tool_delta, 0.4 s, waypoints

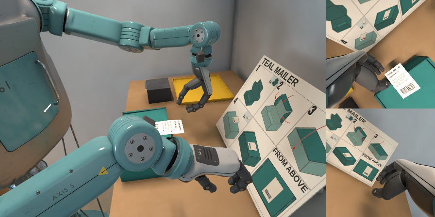R 85 358 287, 22 96 17, 98 -22 -2, 23, tips 15 27 124, 21 66 125, 5 66 125. L 40 358 608, -71 69 -10, -69 -72 -9, 30, tips 15 -24 124, 21 -69 125, 4 -69 125. Base. Camera 512, -5 52 86, 100 9 0

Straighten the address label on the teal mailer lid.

R500499499500500500501i500500500m500500499 L500502500500500500499t500500500m500499500 B513503475
